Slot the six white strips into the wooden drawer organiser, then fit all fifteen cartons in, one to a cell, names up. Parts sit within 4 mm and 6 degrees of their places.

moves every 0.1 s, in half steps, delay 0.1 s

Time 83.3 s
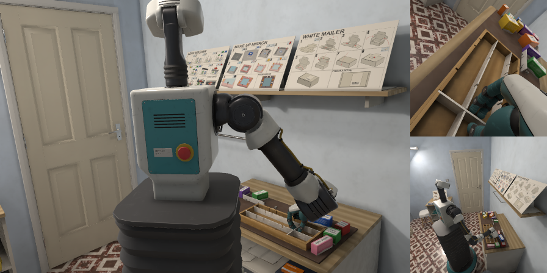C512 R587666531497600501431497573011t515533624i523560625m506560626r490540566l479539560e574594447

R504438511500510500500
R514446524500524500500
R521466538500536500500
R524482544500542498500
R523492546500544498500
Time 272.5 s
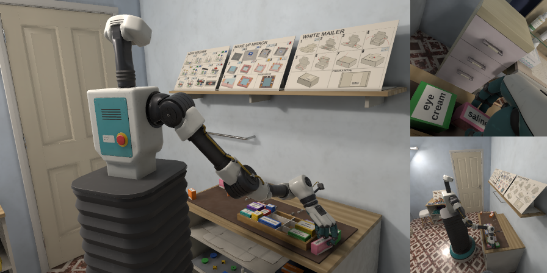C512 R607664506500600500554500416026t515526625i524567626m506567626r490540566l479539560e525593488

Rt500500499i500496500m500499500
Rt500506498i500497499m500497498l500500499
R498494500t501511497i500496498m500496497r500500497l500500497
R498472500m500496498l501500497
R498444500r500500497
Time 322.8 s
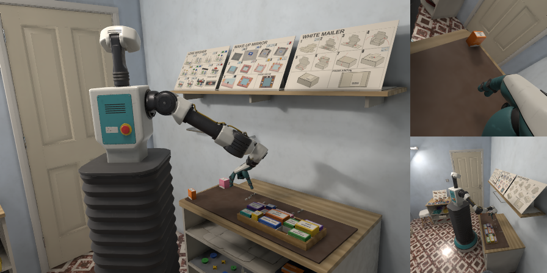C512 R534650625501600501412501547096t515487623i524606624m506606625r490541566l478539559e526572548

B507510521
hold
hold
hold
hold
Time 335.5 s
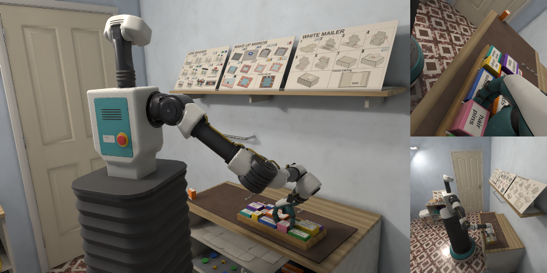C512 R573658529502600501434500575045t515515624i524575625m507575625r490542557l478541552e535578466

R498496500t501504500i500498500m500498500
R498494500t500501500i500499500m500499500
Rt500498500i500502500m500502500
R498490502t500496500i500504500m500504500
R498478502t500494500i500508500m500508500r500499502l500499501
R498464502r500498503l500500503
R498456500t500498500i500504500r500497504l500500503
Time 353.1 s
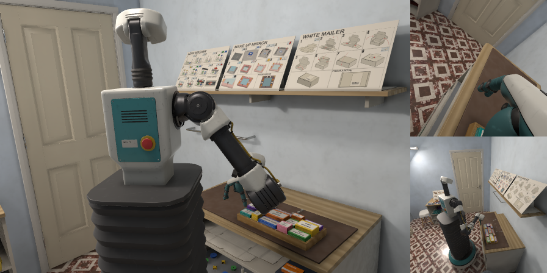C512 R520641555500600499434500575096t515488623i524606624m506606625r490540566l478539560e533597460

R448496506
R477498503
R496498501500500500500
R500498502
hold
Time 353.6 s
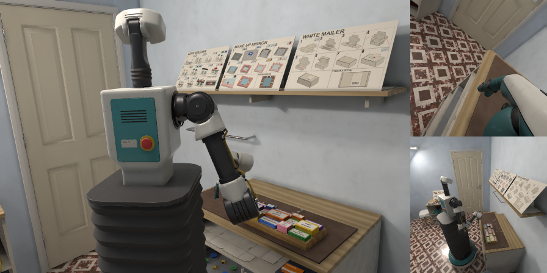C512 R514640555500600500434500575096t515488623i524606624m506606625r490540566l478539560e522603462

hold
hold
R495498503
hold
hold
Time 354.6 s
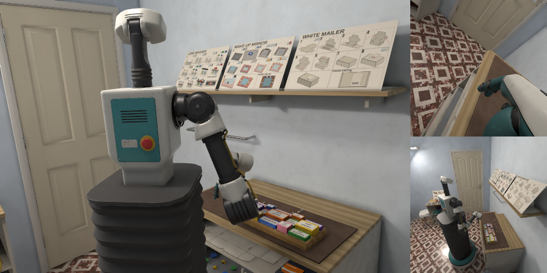C512 R514640556500600500434500575096t515488623i524606624m506606625r490540566l478539560e521603462

hold
hold
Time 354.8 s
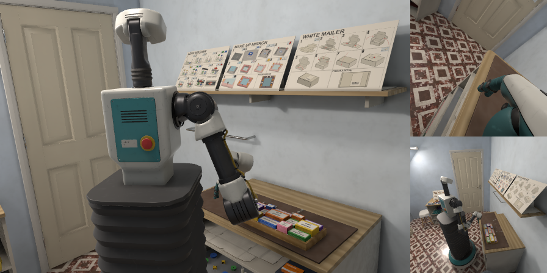C512 R514640556500600500434500575096t515488623i524606624m506606625r490540566l478539560e521603462

hold
hold
hold
hold
hold
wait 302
done
